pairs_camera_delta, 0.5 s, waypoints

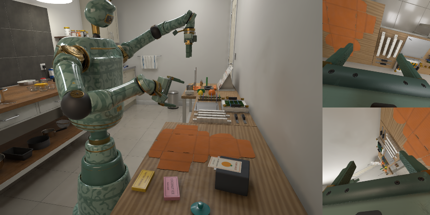R 76 -66 975, 78 14 61, -32 93 20, 110. L 170 -320 1237, 3 96 28, 24 -28 93, 110. Base. Camera 500, -3 -96 -28

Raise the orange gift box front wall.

R: position x=-94 y=+118 z=-1 rotation rx=+7.2 ry=+5.5 rz=+43.5 | L: position x=+0 y=+0 z=+0 | base forward=+0 left=+0 turn_left=+0.0
